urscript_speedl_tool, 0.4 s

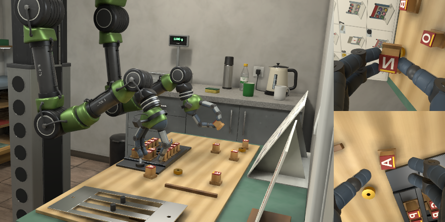R -32 356 1080, -3 100 2, -81 -4 58, 48, tips 0 -33 145, 12 32 146, -12 32 146. L 208 312 1402, 79 50 -35, -48 86 15, 19, tips 0 18 145, 12 -19 146, -12 -18 146. Base. Camera 442, 1 19 98, 100 -5 0

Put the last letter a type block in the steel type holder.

speedl(in_tool([0.000, 0.001, -0.001, 0.00, 0.01, 0.02]), a=5) # right
rq_move(157) # right
set_thumb([0.000, 0.000, 0.000]) # right
set_index([0.000, 0.000, 0.000]) # right
set_middle([0.000, 0.000, 0.000]) # right
speedl(in_tool([0.157, 0.161, -0.128, -0.78, -0.55, -1.69]), a=5) # left
rq_move(246) # left
set_thumb([0.000, 0.000, 0.000]) # left
set_index([0.000, 0.000, 0.000]) # left
set_middle([0.000, 0.000, 0.000]) # left
set_base([0.000, 0.000, 0.000])
